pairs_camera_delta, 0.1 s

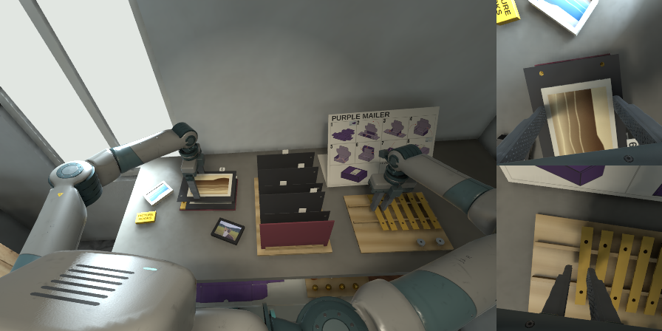R 477 151 972, 6 67 74, 100 -5 -4, 26. L -199 72 1077, 6 67 74, 4 -74 67, 114. Base. Camera 907, -6 -67 -74

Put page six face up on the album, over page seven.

R: position x=+1 y=+0 z=+0 | L: position x=-2 y=+5 z=+4 rotation rx=+0.0 ry=-0.1 rz=+0.0 grip=-13 | base forward=+0 left=+0 turn_left=+0.0
